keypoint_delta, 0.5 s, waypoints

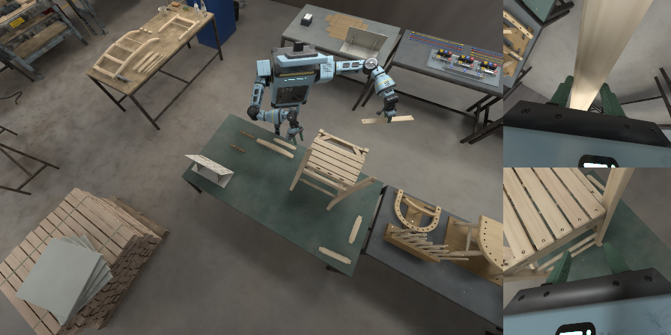R 310 1306 797, 31 72 -62, -80 -15 -57, 60. L 1051 1319 997, 39 91 -10, -6 14 99, 51. Base. Camera 2402, -4 91 40, 100 5 0

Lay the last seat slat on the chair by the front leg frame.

R500500501501500499501500500 L500499501501499490500502510 B409469329
